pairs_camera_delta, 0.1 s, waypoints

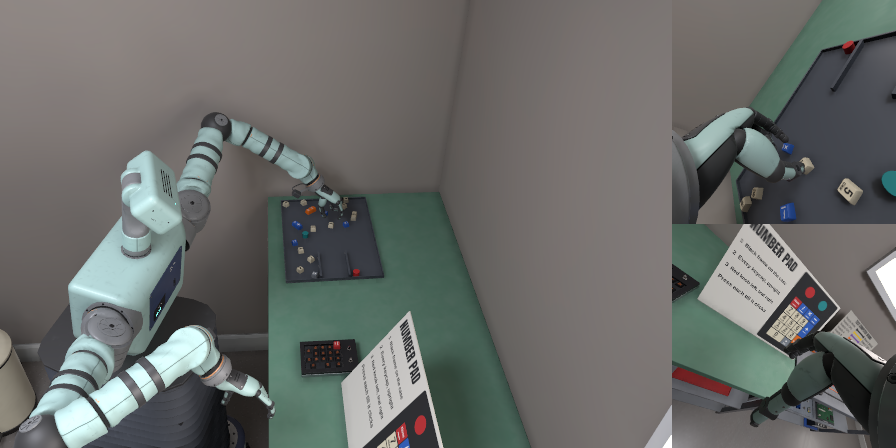R -182 374 1280, -3 77 63, 98 16 -14, 81, tips 13 -10 103, 18 89 104, 3 90 105. L -14 -26 2039, 2 78 63, -98 -11 17, 21, tips 13 -16 104, 13 -63 105, 6 -36 62. Camera 1331, 3 -77 -63

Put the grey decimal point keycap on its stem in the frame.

R: position x=+0 y=+1 z=+0 rotation rx=+0.1 ry=+0.0 rz=+0.0 thumb thumb_x=+0 thumb_y=+0 thumb_z=+0 | L: position x=+0 y=+32 z=-39 rotation rx=-0.4 ry=+7.6 rz=+5.7 grip=+1 thumb thumb_x=+0 thumb_y=+0 thumb_z=+0 index index_x=+0 index_y=+0 index_z=+0 middle middle_x=+0 middle_y=-1 middle_z=-1
